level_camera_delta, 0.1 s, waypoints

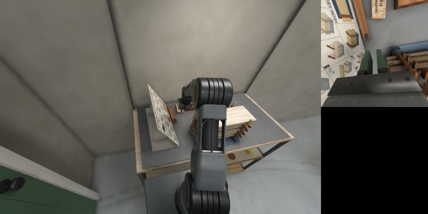R 160 625 594, -2 97 25, 98 -3 20, 14. Base. Head -12 46. Camera 817, 0 72 70, 100 0 0

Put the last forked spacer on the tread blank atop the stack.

R471555549510500504500 B500500500
